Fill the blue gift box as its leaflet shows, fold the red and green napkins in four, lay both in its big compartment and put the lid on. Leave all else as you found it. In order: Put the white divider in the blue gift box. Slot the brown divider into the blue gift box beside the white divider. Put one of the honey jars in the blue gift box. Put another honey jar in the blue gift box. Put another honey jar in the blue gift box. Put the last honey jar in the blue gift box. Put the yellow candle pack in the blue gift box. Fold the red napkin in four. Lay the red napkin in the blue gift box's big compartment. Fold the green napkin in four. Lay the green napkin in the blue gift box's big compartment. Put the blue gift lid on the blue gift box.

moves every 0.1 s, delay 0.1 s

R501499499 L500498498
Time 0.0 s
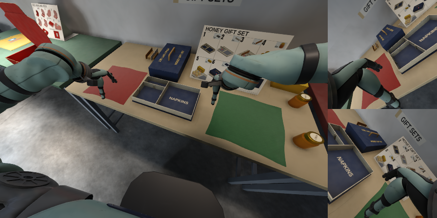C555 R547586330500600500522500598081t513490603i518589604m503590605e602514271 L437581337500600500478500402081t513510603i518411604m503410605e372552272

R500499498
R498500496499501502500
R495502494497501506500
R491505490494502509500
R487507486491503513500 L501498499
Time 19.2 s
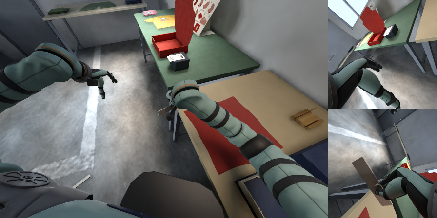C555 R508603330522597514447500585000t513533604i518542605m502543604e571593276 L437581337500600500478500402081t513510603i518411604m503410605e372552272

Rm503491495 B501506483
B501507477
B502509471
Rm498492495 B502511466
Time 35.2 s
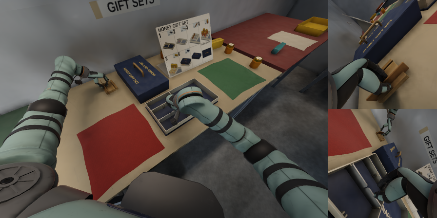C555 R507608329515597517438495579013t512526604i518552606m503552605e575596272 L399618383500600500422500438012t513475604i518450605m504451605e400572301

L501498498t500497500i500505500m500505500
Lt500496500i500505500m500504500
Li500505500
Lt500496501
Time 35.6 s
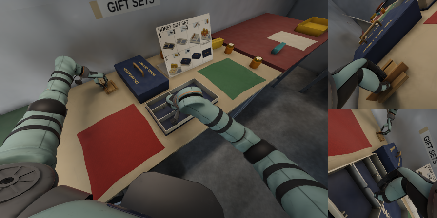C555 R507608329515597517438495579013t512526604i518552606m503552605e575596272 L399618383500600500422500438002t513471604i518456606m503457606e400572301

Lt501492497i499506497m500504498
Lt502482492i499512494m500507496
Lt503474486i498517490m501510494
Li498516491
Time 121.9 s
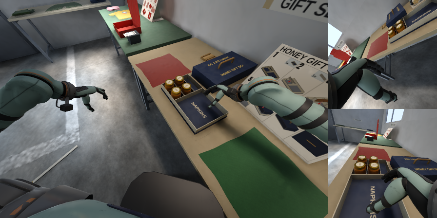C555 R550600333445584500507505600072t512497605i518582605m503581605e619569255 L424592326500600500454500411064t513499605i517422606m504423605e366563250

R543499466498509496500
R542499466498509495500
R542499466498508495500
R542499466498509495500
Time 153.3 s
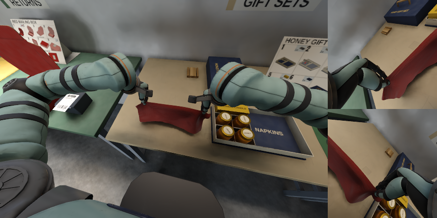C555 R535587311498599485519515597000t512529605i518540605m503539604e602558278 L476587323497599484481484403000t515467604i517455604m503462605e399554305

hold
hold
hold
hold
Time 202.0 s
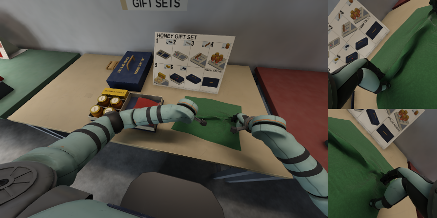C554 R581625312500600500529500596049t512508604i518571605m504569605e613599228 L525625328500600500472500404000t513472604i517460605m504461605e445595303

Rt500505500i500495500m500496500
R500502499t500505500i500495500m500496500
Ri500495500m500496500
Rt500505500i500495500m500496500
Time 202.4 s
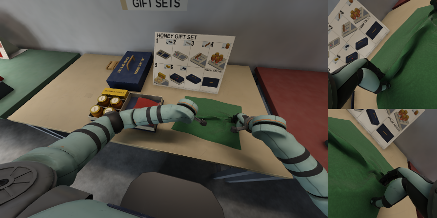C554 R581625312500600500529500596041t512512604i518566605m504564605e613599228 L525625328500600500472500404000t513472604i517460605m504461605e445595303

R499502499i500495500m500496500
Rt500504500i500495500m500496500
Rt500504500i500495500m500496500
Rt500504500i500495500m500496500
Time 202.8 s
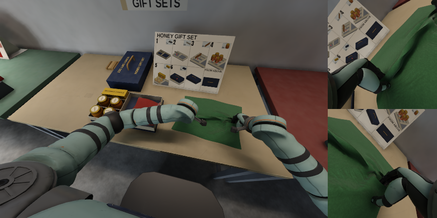C554 R581625312500600500529500596033t512515604i518561605m504559605e613599228 L525625328500600500472500404000t513472604i517460605m504461605e445595303

Rt500505500i500495500m500496500
Ri500495500m500496500
Rt500505500i500495500m500496500
Rt501505500i500495500m500496500
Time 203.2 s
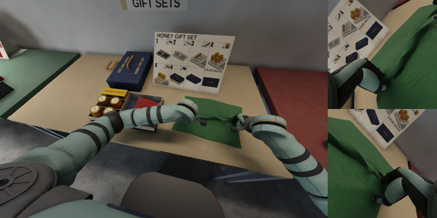C554 R581625312500600500529500596026t512518604i518557605m504555605e613599228 L525625328500600500472500404000t513472604i517460605m504461605e445595303

Rt501505500i500496500m500496500
Rt501505500i500496500m500496500
Rt500506500i500495500m500496500
Rt500506500m500495500
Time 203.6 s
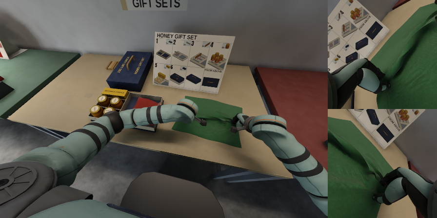C554 R581625312500600500529500596017t512521605i518552605m504551605e613599228 L525625328500600500472500404000t513472604i517460605m504461605e445595303

Rt500506500i500495500m500495500
Rt500506500i500495500m500495500
Rt500506500i500495500m500495500
R500502500t500507500i500495500m500495500
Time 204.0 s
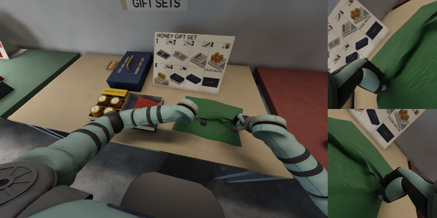C554 R581625312500600499529501596007t512526605i518546605m504545605e613599229 L525625328500600500472500404000t513472604i517460605m504461605e445595303

Rt501507499i500495499m500495500
Rt501503499i500494498m500494499
Rt501508498i500496499m500498499
Rt502516495i499492497m500497497
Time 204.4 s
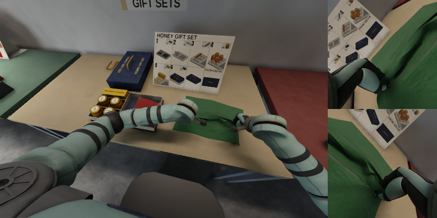C554 R581625312500600499529501596002t512527605i518542605m504541606e613599229 L525625328500600500472500404000t513472604i517460605m504461605e445595303

Rt502523492i498488495m500495496
Rt503524491i498487494
Rt503523491
hold
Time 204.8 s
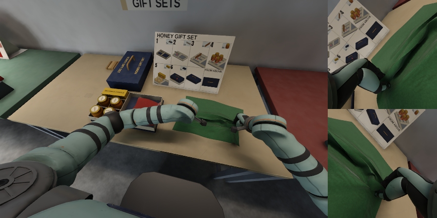C554 R581625312500600500529500596000t512530605i518541605m503542605e613599228 L525625328500600500472500404000t513472604i517460605m504461605e445595303

hold
R499501500
R499497499 L499499499
R499486499 L499488499
R499473497499499500500m502493496 L498474497499500500500
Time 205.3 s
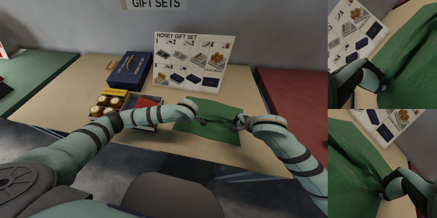C555 R581624311500600499528501596000t512530605i519541605m502542605e613599228 L525624328500600500472500404000t513472604i517460605m504461605e444595303

R497464493498500500500 L497464493498500500500
R496460489497500501500 L495460489497500501500
R496458486496500501500 L494459486496500502500e509484510
R496458484494500501500 L494458485495500502500e504466521
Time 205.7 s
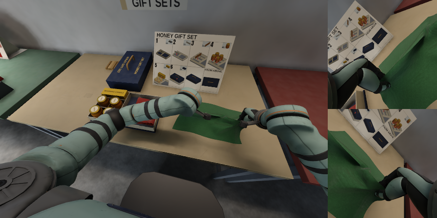C555 R580608308499600496528504596000t512530605i519541605m505543605e616593232 L523609324499600496472496404000t513472604i517460605m504461605e447592304

R496458483493500502500 L494458484494500502500e497443531
R495461483494500502500 L493461484493500502500e494433530
R496467485495500501500 L492466486494500502500e495443520
R497476489496500501500 L494475489495500502500t502479492
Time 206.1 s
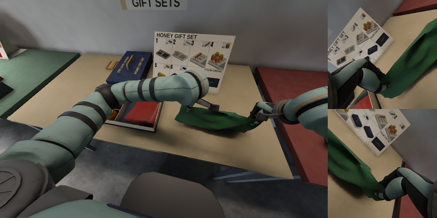C555 R578592300497599488528512595000t512530605i519541605m505543605e624576238 L521592317497599488472488405000t513472604i517460605m504461605e446571315

R498487495 L497487494
R499495499499500501500
L499499500
R499499499
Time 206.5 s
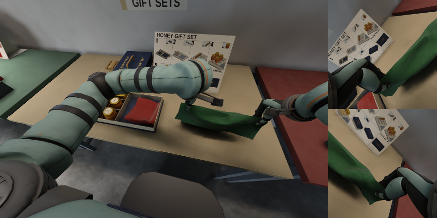C555 R578587299496599485528515595000t512530605i519541605m505542605e627568239 L520587316495599485472484405000t513472604i517460605m504461605e446561318

hold
hold
R498498499
R498498499
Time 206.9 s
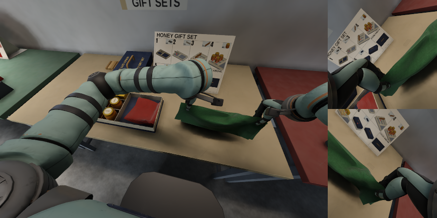C555 R578587298496599485528515595000t512530605i519541605m505542605e627568238 L520587316495599485472484405000t513472604i517460605m504461605e446560318

hold
hold
hold
hold
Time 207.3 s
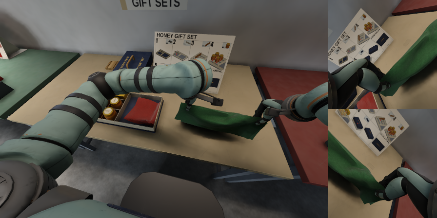C555 R578587298496599485528515595000t512530605i519541605m505542605e627568239 L520588316495599485472484405000t513472604i517460605m504461605e446561318

hold
hold
hold
hold
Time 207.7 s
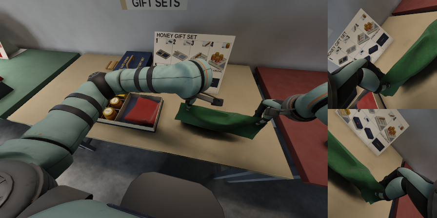C555 R578587298496599485528515595000t512530605i519541605m505542605e627568239 L520588316495599485472484405000t513472604i517460605m504461605e446561318

hold
hold
R502505509 L502505509
R505512519 L505512520
R507519527e485530512 L507517528
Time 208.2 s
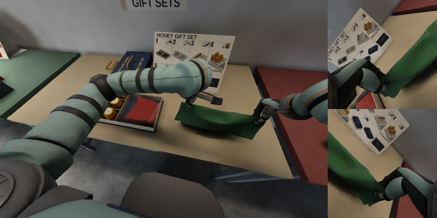C555 R579589301496599485528515595000t512530605i519541605m505542605e626569240 L521589319495599485472484405000t513472604i517460605m504461605e446562318

R508522532e481534513 L508521531
R509524532e479532512 L508524532501500499500
R508526530e479529511 L508525531
R508527529e479526511 L508527529
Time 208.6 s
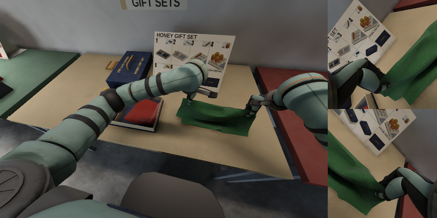C555 R583599315495599484528516595000t512530605i519541605m505542605e619582244 L525600332495599484472483405000t513472604i517460605m504461605e449575313

R508527530e479522511 L508528529
R507526529 L507526528
R507525527 L507525527
R506523524 L506522525
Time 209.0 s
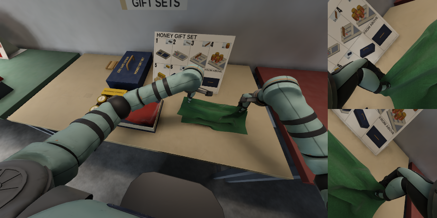C555 R587613329495599484528516595000t512530605i519541605m505542605e609592249 L529613346495599484472484405000t513472604i517460605m504461605e454581310

R506520522 L506519523
R505516520 L505516519
R504512516 L504512515
R502506508 L501506508
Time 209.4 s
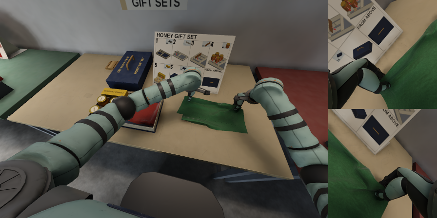C555 R590622338496599484528516595000t512530605i519541605m505542605e605593253 L532621355495599485472484405000t513472604i517460605m504461605e459580309

L499500502
R498498499
hold
hold
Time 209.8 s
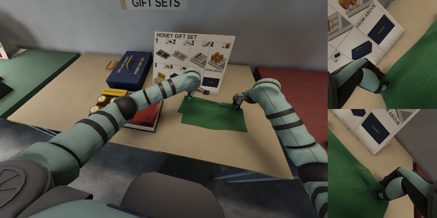C555 R590622339496599485528515595000t512530605i519541605m505542605e605593254 L532622356496599485472484405000t513472604i517460605m504461605e459580309

hold
R499498500
hold
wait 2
R499493494 L498493494
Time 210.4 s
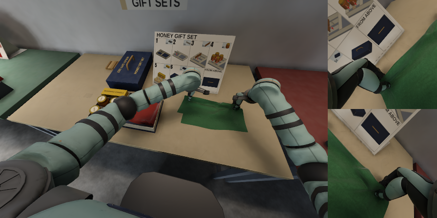C555 R590622339496599485528515595000t512530605i519541605m505542605e605593254 L532622356496599485472485405000t513472604i517460605m504461605e459580309

R497487489 L496488489
R496484486 L495485486
R496483484499500500500 L494483484500499500500
R496482483 L494482483
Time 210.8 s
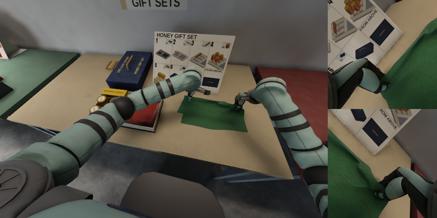C555 R589617334496599485528516595000t512530605i519541605m505542605e608592251 L531616351496599486472485405000t513472604i517460605m504461605e456581309

R496480482 L494481482
R496479480500499500500 L494479480
R496479479 L495479478499499500500
R496479479499499500500 L495479477
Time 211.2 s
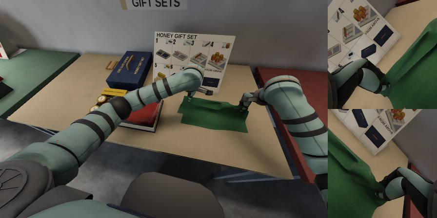C555 R587609326496599485527515595000t512530605i519541605m505542605e611591248 L529609344496599486473485405000t513472604i517460605m504461605e453581310

R497480479499499500500 L495478476500499501500e498492504
R497482477500498500500 L496480475500498501500
R498484476500498500500e510493488 L497483475499498500500
R500487475499498500500e510494486 L498488474499498500500
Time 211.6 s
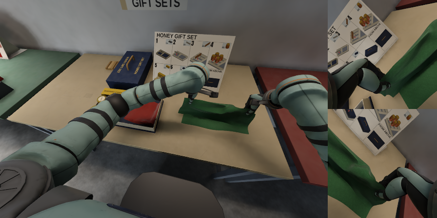C555 R587602317497599485525515596000t512530605i519541605m505542605e617586244 L527601333496599486475485404000t513472604i517460605m504461605e452579311

R502492475499497500500e510495483 L499493473
R502496479e508497483 L500496472500498500500
R502498483499498501500e505499486 L501497472499497500500
R501498485e504500488 L501498474499498500500e503484506
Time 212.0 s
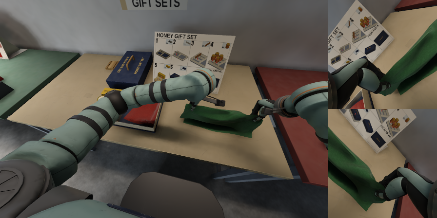C555 R587599307497599485522515596000t512530605i519541605m505542605e621584236 L527599322497599486478485403000t513472604i517460605m504461605e453576313

R501498488500499500500 L500499478e502480507
R500498493 L499498487500499500500
L499498495
L499499499499500500500
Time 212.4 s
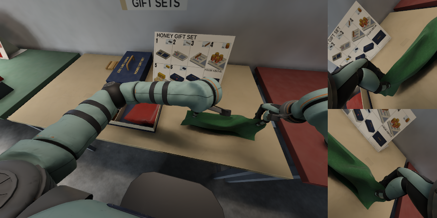C555 R588599303496599485520516597000t512530605i519541605m505542605e622584232 L528599314497599486480485403000t513472604i517460605m504461605e453569315

hold
hold
hold
hold
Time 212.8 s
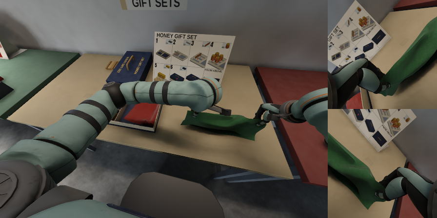C555 R588599303496599484520516597000t512530605i519541605m505542605e622584232 L528599314497599485480484403000t513472604i517460605m504461605e453569315

hold
hold
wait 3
R500504496500501499500 L501503498500501500500
R502510493500502499500 L504508499500502501500
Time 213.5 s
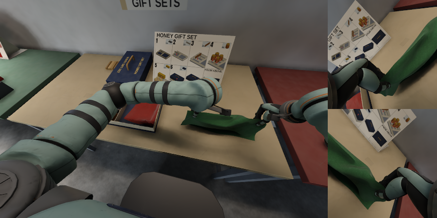C555 R588600303497599485520516597000t512530605i519541605m505542605e622584232 L528599314497599485480484403000t513472604i517460605m504461605e453569315

R504513494500502500500 L506511502500502500500
R505514497500502500500 L507513505500502500500
R504513501 L508516511500502500500
R504511504500502500500 L510517516501502500500
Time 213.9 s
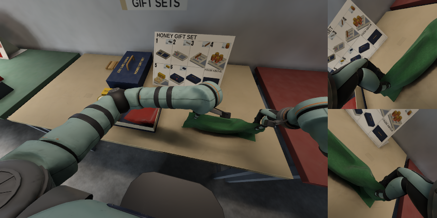C555 R590606302497599484523516596000t512530605i519541605m505542605e621588227 L531605316496599484477484404000t513472604i517460605m504461605e455574313

R506512508e491514502 L509516516501502499500
R507514511500501499500e489515504 L508514515
R507514513500502499500 L507513516500501500500
R507513514 L507512516500502500500
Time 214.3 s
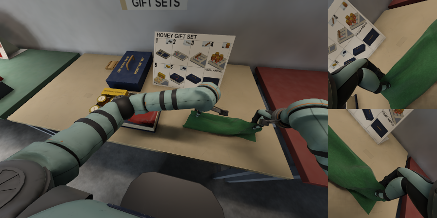C555 R594612306496599484525516595000t512530605i519541605m505542605e618593227 L536612324495599485475484405000t513472604i517460605m504461605e458580310

R506512515501501500500 L506512515
R506511515501501500500 L506511515501501499500
R505509514 L506510515
R504508513 L505508514
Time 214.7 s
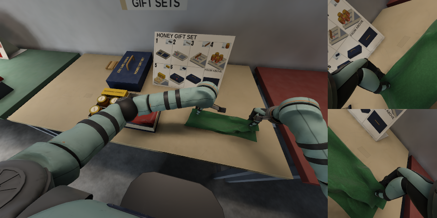C555 R597619313496599484527516595000t512530605i519541605m505542605e614596230 L539618331495599484473484405000t513472604i517460605m504461605e460581308

R503506512501501499500 L503506513
R502504510 L502504511
R501502505 L501502505
R500499501500500500500
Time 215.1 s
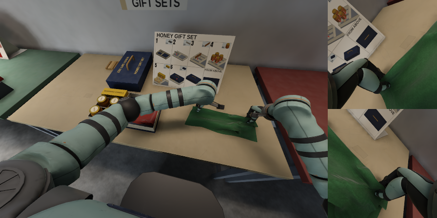C555 R598622318496599485528516595000t512530605i519541605m505542605e612597234 L541622336495599485473484405000t513472604i517460605m504461605e462581308

L499498499
hold
Ri497489495m499493497 L499498499500501500500
R499498500t502514495i498496498m499499499 L499498500t501486495i500505497m500500499
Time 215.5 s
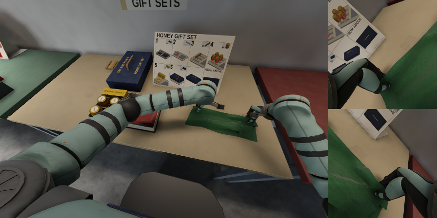C555 R599622318496599485528516595000t512530605i519541605m505542605e612597234 L541622337495599485472484405000t513472604i517460605m504461605e463581308

R499497501t500499499i498508501m499510500 L500498501t501499499i501489502m500487501
R500497502t500489499i497519500m499515500 L500497502t500509500i501482501m500482501
R500497502t500486500i500519500m500513500 L500496502t500512501i500482501m500485500
R500495502i499514500m500511500 L500495502i500486500m500488500
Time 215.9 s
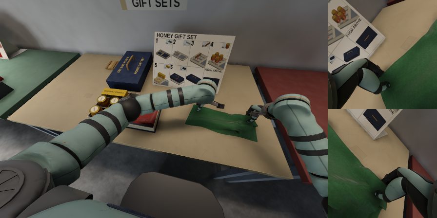C555 R599622319496599485528516595013t513526604i518551605m504553605e612597235 L541621338495599485472484405014t513474604i518449606m504448605e463580308

R500493503t500495500 L500493502t500505500i500494499
R500488503i499501500m500503500 L499488502
R500482502 L499482502
R499476501e502493510 L499477502
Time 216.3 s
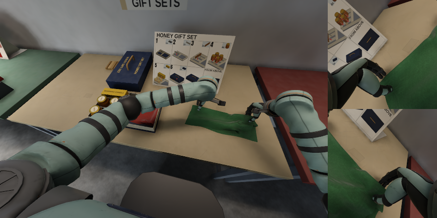C555 R599618320496599485528516595030t513518604i517561605m504561605e612596237 L542618339495599485472484405030t513482604i518440605m504439605e463579309

R499474500 L499475501
R499476500 L499477499
R499481499 L499481499
R499488499 L499488499
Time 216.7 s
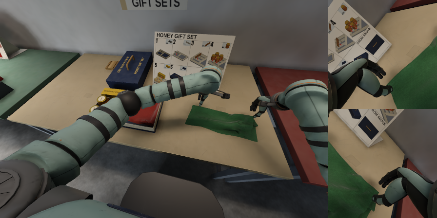C555 R599608321496599485528516595030t513518604i517561605m504561605e614592240 L542608339495599485472484405030t513482604i518440605m504439605e464574310

L499495499
hold
hold
R498499497501496500500t500497500i500503500m500503500 L498499497500504499500t500503500i500497500m500497500
R497500495501491501500t500492500i500508500m500508500 L497500494501509499500t500508500i500492500m500492500
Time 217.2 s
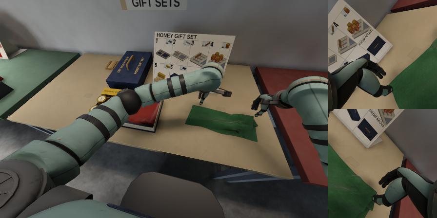C555 R599607321496599485528516595030t513518604i517561605m504561605e615590241 L542607339495599485472484405030t513482604i518440605m504439605e464573311

R496501494501486501500 L496501491501514498500
R495501493502483501500 L496502490501517498500
R495502492502482501500 L496502490501518498500
R495502491502482501500e497508492 L497502490501518498500
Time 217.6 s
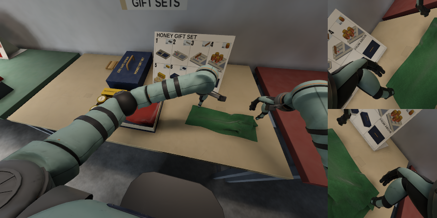C555 R598608319498599486509514599044t513511604i517568605m504568606e616592237 L541608336494599487454486412044t513489604i518432605m504432605e459576311

R495502492502482501500e496508494 L497502490500518498500
R495502492501481501500e497506495 L496502489500518498500
R495502492501481501500 L496503489501519498500
R495502492502482501500 L496503490501519498500
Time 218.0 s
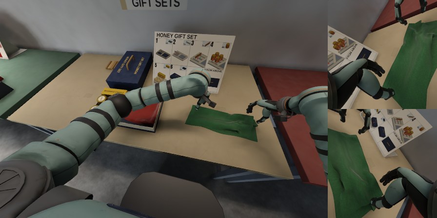C555 R597609315500599488480511597046t513510604i517568605m504569605e615595233 L540609332494599490431489429046t513490604i518432605m504431605e454579311

R495502491502482501500 L496502490501518498500
R495502491502481501500 L496502490501518498500
R495502492502481501500 L496502489501519498500
R495502492501482501500e497503501 L496502489500519498500
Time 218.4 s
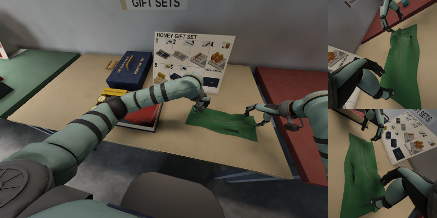C555 R595611312501600492450507586046t513510604i517568605m504569605e614596230 L539611328495600494411493454046t513490604i518432605m504431605e448583310

R495502492501482501500 L496502490500518498500
R495502492502482501500 L496502490501518498500
R495502492502482501500 L496502490501518498500
R495502492501481501500 L496502490501519498500
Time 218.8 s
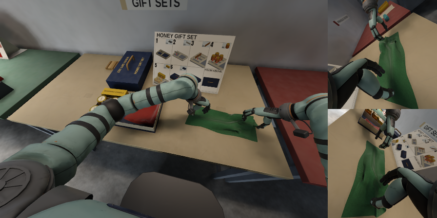C555 R593613309501600495431505572046t513510604i517568605m504569605e614597230 L538613324496600497403496477046t513490604i518432605m504431605e446584309

R495502492501481501500 L496503489501519498500
R496502492502482501500e498501504 L496503490501518499500
R495502492502482501500e498502504 L496502490501518499500
R495502492502483501500e499500504 L496501490500517498500
